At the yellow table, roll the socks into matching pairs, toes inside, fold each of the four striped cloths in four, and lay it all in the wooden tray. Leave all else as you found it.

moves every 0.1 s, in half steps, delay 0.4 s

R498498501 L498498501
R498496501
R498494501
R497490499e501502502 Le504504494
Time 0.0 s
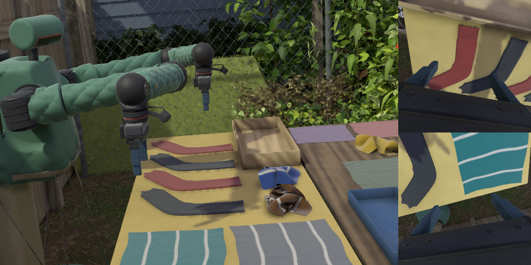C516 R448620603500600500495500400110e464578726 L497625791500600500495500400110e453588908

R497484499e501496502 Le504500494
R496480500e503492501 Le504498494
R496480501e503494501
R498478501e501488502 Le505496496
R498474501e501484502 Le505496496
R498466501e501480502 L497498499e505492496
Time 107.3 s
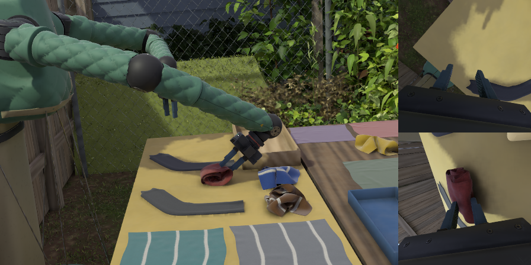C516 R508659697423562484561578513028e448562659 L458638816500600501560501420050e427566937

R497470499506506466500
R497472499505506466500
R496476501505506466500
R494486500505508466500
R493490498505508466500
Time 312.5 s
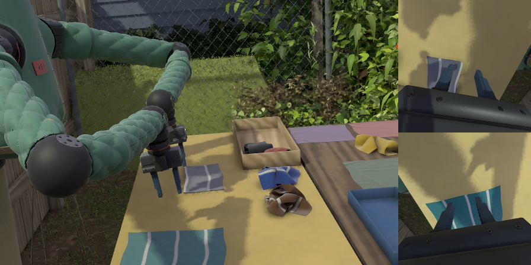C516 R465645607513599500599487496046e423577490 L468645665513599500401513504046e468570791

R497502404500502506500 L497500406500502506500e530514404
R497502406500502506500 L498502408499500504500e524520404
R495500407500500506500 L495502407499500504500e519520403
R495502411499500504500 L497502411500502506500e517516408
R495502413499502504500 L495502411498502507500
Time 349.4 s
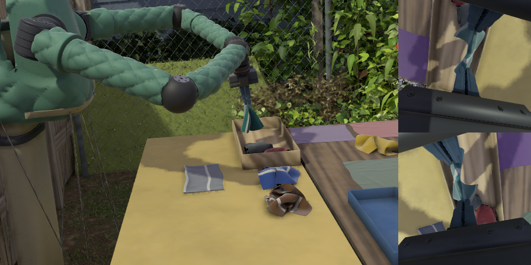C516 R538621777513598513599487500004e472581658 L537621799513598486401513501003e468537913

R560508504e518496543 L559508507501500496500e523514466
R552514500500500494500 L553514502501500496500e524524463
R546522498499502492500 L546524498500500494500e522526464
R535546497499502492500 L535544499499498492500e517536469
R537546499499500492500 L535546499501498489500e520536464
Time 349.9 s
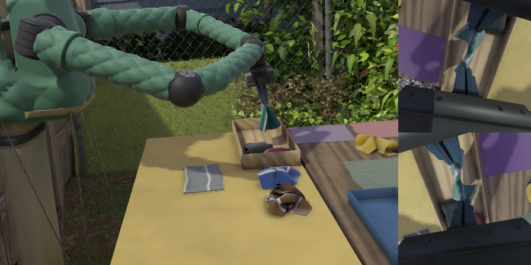C516 R557623781516598514599484500004e476579667 L557623803516598486401516501003e472538909

R539546498499500490500 L537546499501500489500e517538467
R533532498501500489500 L535532497499500490500e516530470
R525522498 L525522498499500492500
R512506498501500496500 L512504498
L502498499
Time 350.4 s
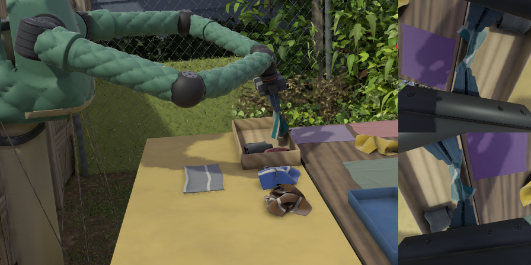C516 R569633781521597513598479499004e478581673 L569633803521597486402522500003e475543903

R495496497499500498500
hold
hold
hold
R500496500
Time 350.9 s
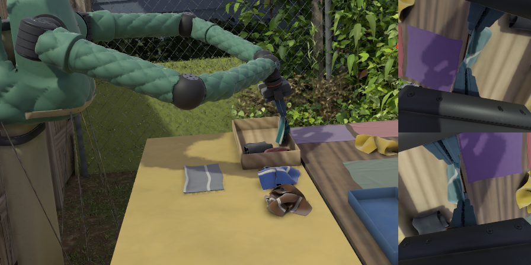C516 R574637781526596514597474499004e478583675 L574637803526596486403526501003e477546901

R500496500 L498496501
R498496501
hold
L497496497
hold
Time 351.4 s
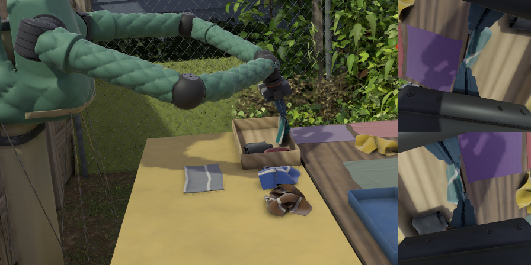C516 R574637781526596514597474500004e478583675 L574637803526596486403526501003e477546900

hold
hold
hold
R491504497501500497500 L491502499501500497500
R482510497501500496500 L482510497500500494500
R472518496499500492500 L472518496499500492500
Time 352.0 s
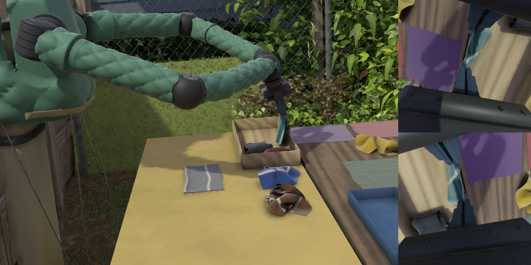C516 R574637781526596513597474500004e478583676 L574637803526596486403526501003e477546901

R466520500499500490500 L466522498501500491500
R461524498499500492500 L462522499501498491500
R461522498499500492500 L460522500499498492500
R460522500501498491500 L460522500499500492500
R460520500502500493500 L460520500499502492500e494516506
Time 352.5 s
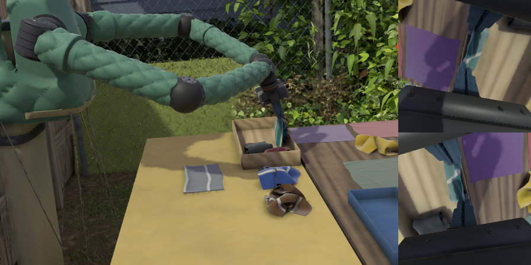C516 R570641781530594513595470499004e476585673 L570640803529594486405530501003e475547902

R460522498500500494500 L462520499500500494500
R462522499500500494500 L461522498500500494500
R464524499 L462526499501500496500
R464524499501500496500 L462526499501500496500
R464528499498500494500 L464526499501500496500
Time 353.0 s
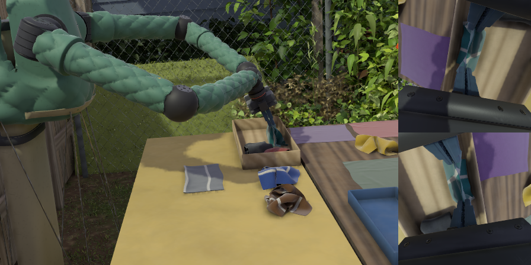C516 R560647781536592514593463499004e472590667 L560647803537592486407537500003e472550907

R465528501498500494500 L466528500500500494500
R466528500501500496500e491518499 L466530500
R466530500 L466530498499500496500
R470532497499500498500 L470530497e501524491
R472530496499500498500 L472530496501500497500e501522491
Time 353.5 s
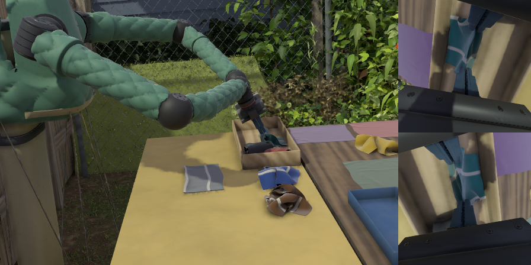C516 R552653781540590514591459500004e468596663 L552653803540591486409541500003e469555911

R478526497 L479524498501500497500e503518491
R485518499501500497500 L483518499
R491508499 L489508499
hold
hold
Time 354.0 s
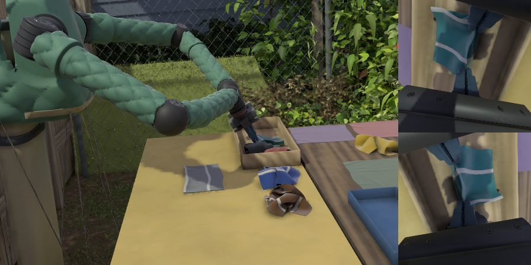C516 R544663781543589513590457500004e464600661 L544663803543589486410543500003e467560912

hold
R491498499 L493498498
R487498500 L487498500
R489498499 L489498499
hold
L497498499
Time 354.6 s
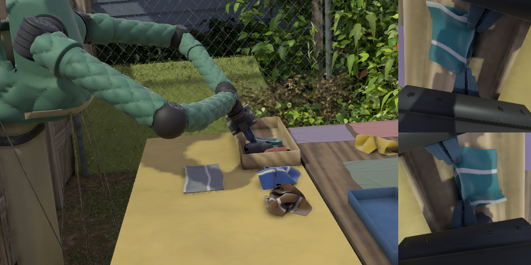C516 R542665781544589514590456499004e463602660 L542665803543589486410544500003e466562913

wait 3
R491488499499500503515 L491488499501500502516
R487480500500500506500 L487480498499500504500
R485476500500500506500 L487474498499500504500
R487476498 L487476500501500504500
R487476498501500504500 L487474500501500504500
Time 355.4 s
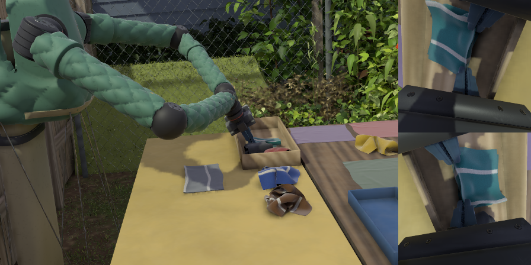C516 R541665781544589514590456499004e463602660 L541665803543589486410544500003e466562913

R489478497501500504500 L489476497501500504500
R491484499 L492484496
L495494497
hold
hold
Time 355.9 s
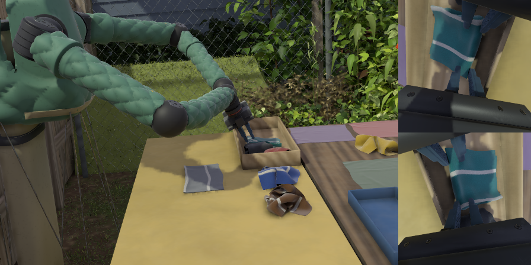C516 R538660781540591514592460499019e464600659 L538660803540591486409540500019e465559915

R495472497500502506527 L496472499500502506528
R490448495500506513500 L493448498500506513500e509468495
R484432488501510516500 L491432499501510516500e511456494
R476438483502514518500 L488436495502514518500e512458492
R471450474503522516500 L485448486503522516500
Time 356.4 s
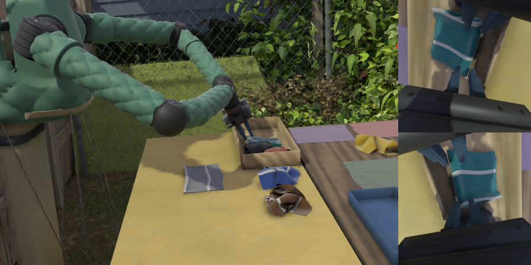C516 R537658781538591514592461499019e464600658 L537658803539591486408539500019e465558915

R466468467504528511500 L483466474504528513500
R459478456504530511500 L483478459504532511500
R452482448504532511500 L482480445503532510500
R448484441503532510500 L479484433503532510500
R445486438503532510500e470506453 L474486426505532509500e542498434
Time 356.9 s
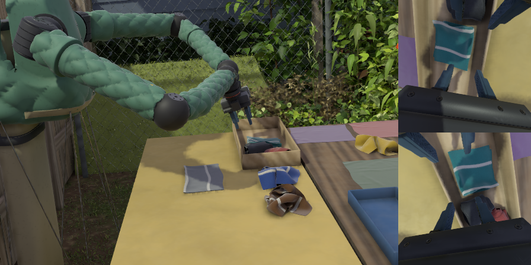C516 R532644777527596511596474486046e465594656 L535644801523596483404526514047e466547916

R444488436503532510500 L476488424505532509500e545500429
R446492437503532510500 L476490424503532510500e542506428
R447494439503532510500 L474494424503532510500e540506428
R448498443504532507500 L472496425504534507500
R450498442504534505500 L474496424506534505500
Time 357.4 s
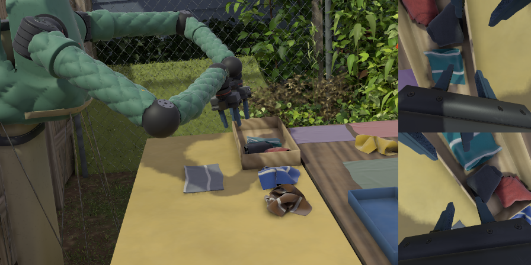C516 R520640763521598507589484458046e458596645 L530640786510598482411516542047e474545906

R450500442504534505500 L471498423506532505500
R448502443504532505500 L469502422503532503500e531514421
R448504443505532503500 L468504420503534503500e531516413
R451504444505534503500 L468504418505532503500e530514409
R450508442503534503500 L464508415505534503500e528520403
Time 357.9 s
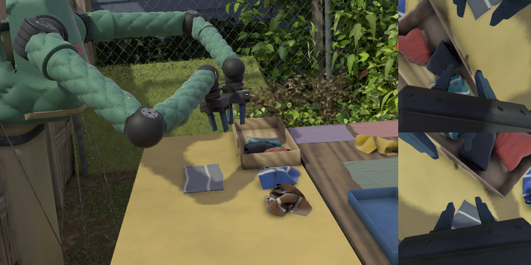C516 R507639747517598505573491433046e447599631 L524640766498599485426509567047e483544889

R453508446503532503500 L467508416503532501500e523520407
R454508447503532503500 L466508419503532503500e520520404
R455510449503534503500 L464510421503534503500e516522405
R457512451503532503500 L466510425503532503500e512524406
R460516452503532501500 L464514427503532501500e508528407
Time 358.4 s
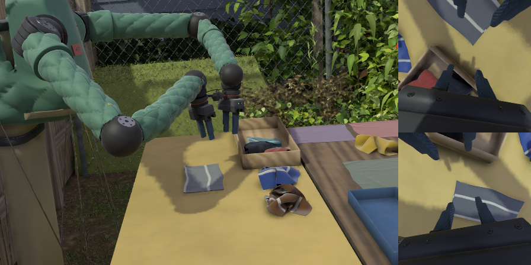C516 R494641731515599504550496414046e432600618 L516642744491599491450503586047e491546868

R463522455503530501500 L465522429502530499500e504526415
R464534459501528502500 L464536432500528500500e500538414
R466542460500526500500 L468542439500526500500e497542417
R473540469500522500500 L472540452500522500500e494540435
R483528480500516500500 L481526468499516498500e495528451
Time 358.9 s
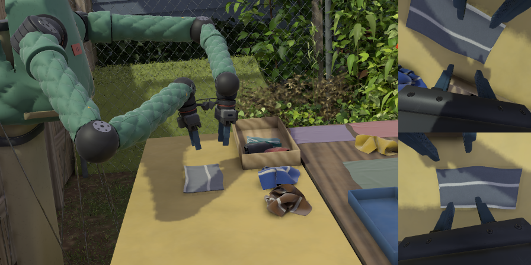C516 R484646717514599503522500403046e417599607 L508646723486599497478500597047e495550845

R491512492 L489514485e496518474
R496502501 Le498510486
hold
hold
hold
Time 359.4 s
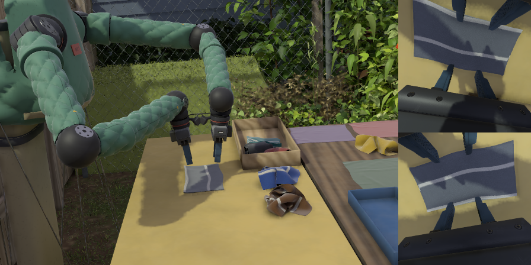C516 R478655709514599501504500400046e406599601 L502655710486599500496499600047e495557828

hold
L499496503
R499496504 L497496505
hold
hold
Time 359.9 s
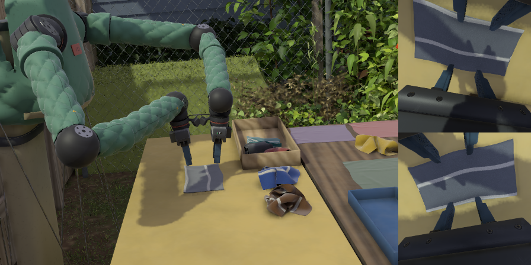C516 R477655708514599501503500400046e405600600 L501655709487599500497499600047e495557827

hold
R498506501 L498508501
R497518499 L496518499
R499530498499500498500 L493530498499500503500
R501538496 L495536497
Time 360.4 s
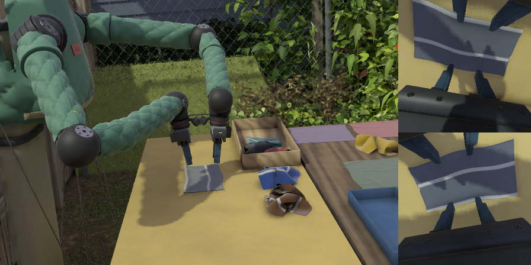C516 R477655709514599501503500400046e405600601 L501655709486599500497499600047e495557827

R501540496 L493540498
R501538497499498498500 L493538498500498500500e493530477
R499530498 L495530497e493524479
R497520499499500498500 L496520499e495522483
R498508501 L496510501e496518487
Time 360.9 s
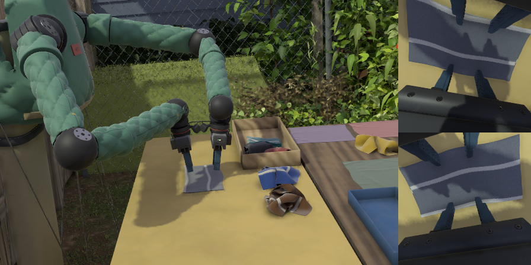C516 R478662708515599501503500400046e404602601 L501663708485599500497500600047e494562826

Le497512490
hold
hold
R501498502
R500502500 L498500501
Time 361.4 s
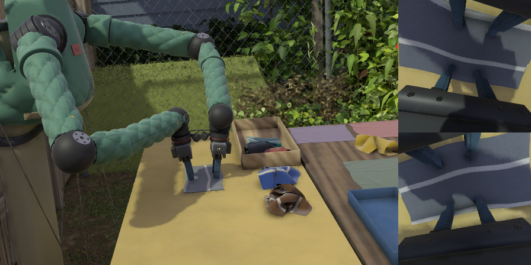C516 R478669707516599500504500400046e402604601 L500669708485599500496499600047e493566824

R498502501 L496502501
R499502503 L496504501
R499502503
hold
hold
L497502503501500502500
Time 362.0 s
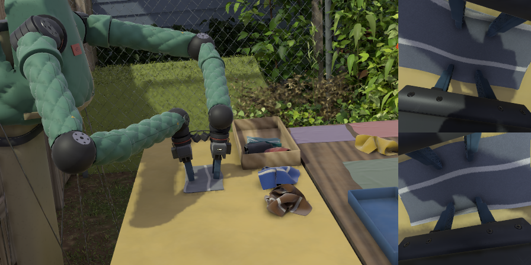C516 R478669707516599500504500400046e402604601 L500670708485599500496500600047e493566824

hold
R499502503
hold
hold
hold
R498502501500500500490 L496502501500500500490
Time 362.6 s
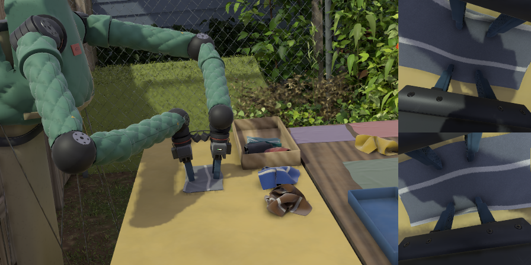C516 R478670707516599500504500400045e402604602 L500670708485599500496500600047e493566824

R498502501500500500490 L496502501500500500490
R498502501500500500490 L497502503500500500490
R498502501500500500490 L497502503500500500490
R499502503500500500490 L499502503500500500490
R499502503500500500490 L499502503500500500490
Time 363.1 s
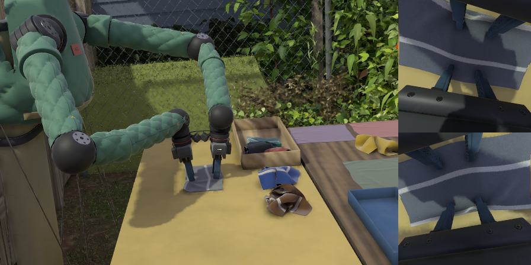C516 R478670707516599501504500400045e402604602 L500670708485599500496500600047e493566824

R499502503500500500490 L497502503500500500490
R498502501500500500490 L497502503500500500491
R498502501500500500491 L497502503500500500491
R498502501500500500492 L499502503500500500495
R499502503500500500495
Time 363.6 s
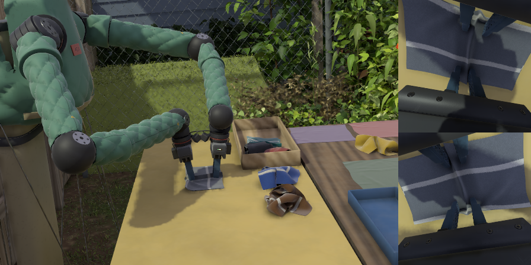C516 R478670707515599501504500400026e402604602 L500670708485599500496500600019e493567824

hold
hold
hold
L499502503500500500490
R497504503
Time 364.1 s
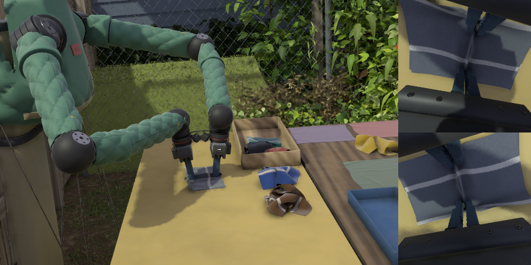C516 R479670707515599501504500400004e402604602 L500670708485599500496500600005e493567824

hold
R496502501
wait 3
R497504503
hold
hold
L499504503
R497502503
hold
hold
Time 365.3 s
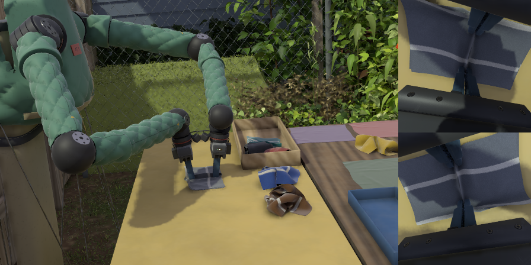C516 R478670707516599501504500400003e402604602 L500670708485599500496500600005e493567824

R496488501 L499488503
R496470501 L499470503
R497448503499500498490 L499450503500502500500
R495434504 L497434503e505472503
R495428506498498501500 L497428505498500501500e506466506
R497430505 L497428505498498501500e506468505
R499432504500496500500 L500432506501496502500e504472507
R501432502500494500500 L502430508500494500500e505470503
R503430503500492500500 L502430508500492500500
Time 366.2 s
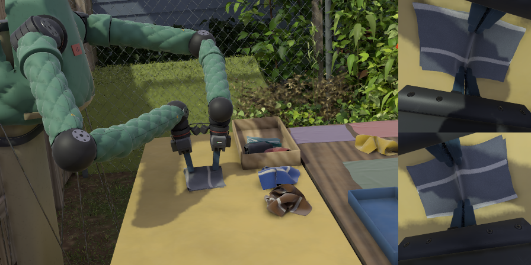C516 R478661707516599501504500400002e403601600 L500661708485599500497500600005e494562826

R504434505500492500500 L501434510500492500500
R501446504500494500500 L501448510500494500500
R501462504498496501500 L501460508500496500500
R501478502 L499478504
hold
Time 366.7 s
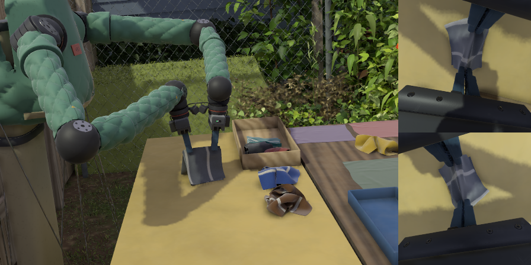C516 R479643707516599501508500400002e407595599 L500643709485599498492500600005e496551830

hold
hold
hold
hold
hold
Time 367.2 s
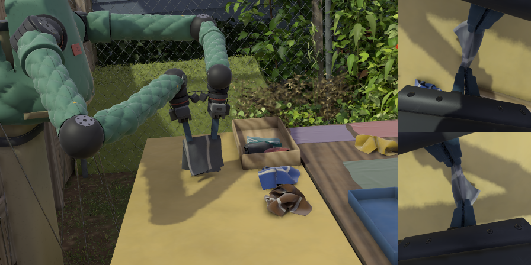C516 R479635708516599501511499401002e409593599 L501635710484599498489500599005e496547833

hold
hold
R499498503
hold
hold
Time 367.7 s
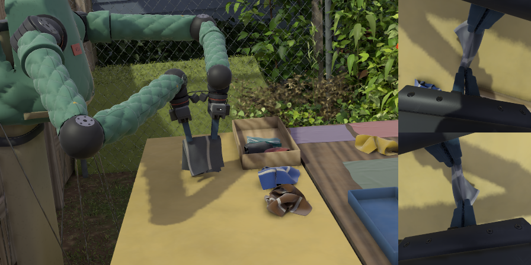C516 R479635708516599501511499401002e409593599 L501635710484599498489500599005e496547833

hold
hold
hold
hold
hold
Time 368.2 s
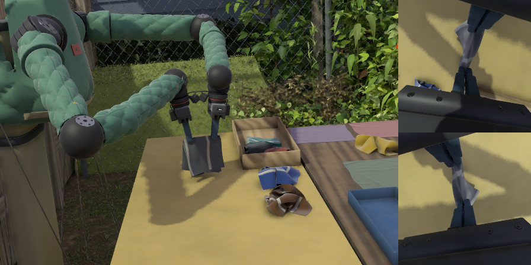C516 R479635708516599501511499401002e409593599 L501635710484599498489500599005e496547833

hold
hold
hold
hold
hold
